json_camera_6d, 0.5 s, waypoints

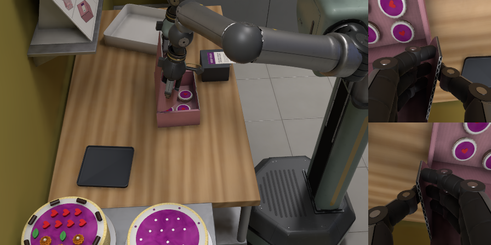R -66 -266 1626, -20 68 70, 30 72 -62, 0, tips 0 -14 144, 23 -1 144, 0 2 145, -23 5 146. L -52 -104 1477, -18 69 70, -16 68 -71, 0, tips 0 11 144, 23 -1 145, 0 -4 145, -23 -7 146. Base. Camera 1992, -2 -69 -73
{"right": {"position": [-0.066, -0.266, 1.626], "rotation": [0.933, -0.091, 0.348, 0.302, 0.723, -0.621], "gripper": 0.000, "thumb": [0.000, -0.014, 0.144], "index": [0.023, -0.001, 0.144], "middle": [0.000, 0.002, 0.145], "ring": [-0.023, 0.005, 0.146]}, "left": {"position": [-0.052, -0.104, 1.477], "rotation": [0.970, 0.241, 0.010, -0.162, 0.683, -0.713], "gripper": 0.000, "thumb": [0.000, 0.011, 0.144], "index": [0.023, -0.001, 0.145], "middle": [0.000, -0.004, 0.145], "ring": [-0.023, -0.007, 0.146]}, "base": [0.000, 0.000, 0.000]}

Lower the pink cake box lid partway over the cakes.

{"right": {"position": [-0.034, -0.238, 1.638], "rotation": [0.846, 0.401, 0.353, -0.024, 0.689, -0.724], "gripper": 0.000, "thumb": [0.000, 0.004, 0.135], "index": [0.023, -0.007, 0.141], "middle": [0.000, -0.008, 0.141], "ring": [-0.023, -0.003, 0.142]}, "left": {"position": [-0.021, -0.097, 1.508], "rotation": [0.840, 0.237, 0.487, 0.169, 0.740, -0.651], "gripper": 0.000, "thumb": [0.000, -0.008, 0.134], "index": [0.023, 0.007, 0.141], "middle": [0.000, 0.003, 0.142], "ring": [-0.023, 0.002, 0.142]}, "base": [0.000, 0.000, 0.000]}
